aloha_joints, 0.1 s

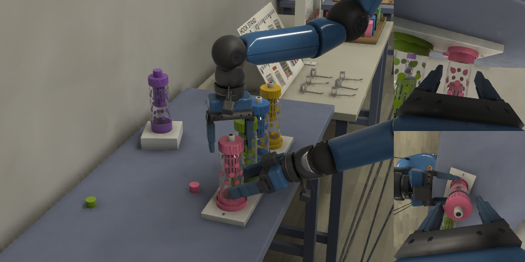R joints -50 28 66 0 -93 111, 418 180 178, 0 0 -100, 87 49 0, 76. L joints -27 -24 80 -98 -29 115, 397 178 75, 90 9 -43, -10 99 0, 76. Torso joints 841. Base. Camera 2 1284 793, 37 -82 -44, -92 -39 -4
[-0.465, -0.418, 1.397, -1.717, -0.514, 2.005, 0.81, -0.868, 0.483, 1.144, -0.005, -1.627, 1.930, 0.81, 0.841, 0.000, 0.000, 0.000]

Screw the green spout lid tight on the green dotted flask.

[-0.694, -0.489, 1.443, -1.599, -0.703, 2.020, 0.81, -0.866, 0.483, 1.141, -0.004, -1.624, 1.466, 0.81, 0.841, 0.000, 0.000, 0.000]
